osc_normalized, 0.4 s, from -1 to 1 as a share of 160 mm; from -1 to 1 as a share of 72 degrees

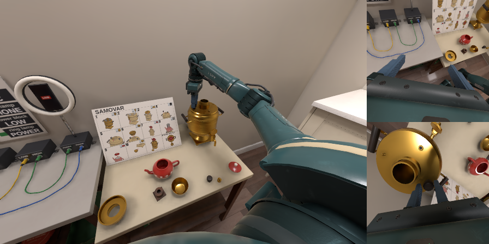R 562 -417 267, 0 0 -100, -59 81 0, 31. L 389 352 316, 53 -48 -70, -67 -74 0, 110. Base. Camera 103 -48 570, 68 -44 -58, -55 -84 0

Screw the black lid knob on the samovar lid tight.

[0.000, 0.001, 0.036, 0.000, 0.001, 0.692, 0.44, 0.000, 0.000, 0.000, 0.000, 0.000, 0.000, -1.00, 0.000, 0.000, 0.000]
